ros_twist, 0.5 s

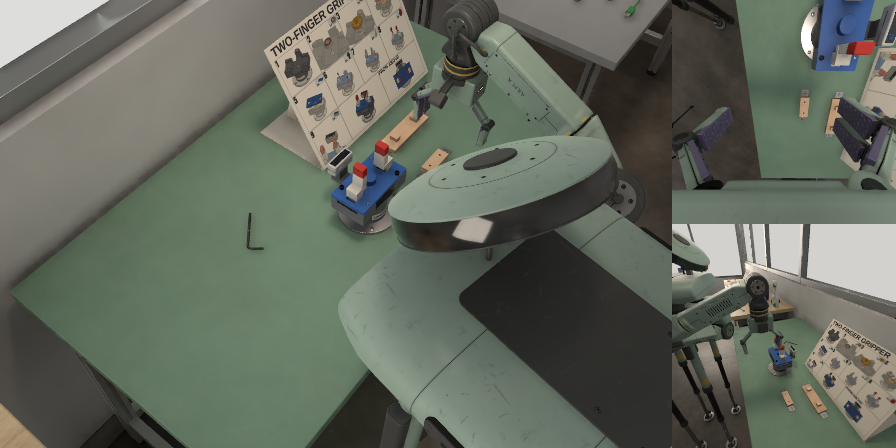R 455 -315 232, 0 0 -100, 98 20 0, 120. Base. Camera -106 454 1173, 45 -39 -80, -65 -76 0

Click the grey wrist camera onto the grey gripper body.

finished: true
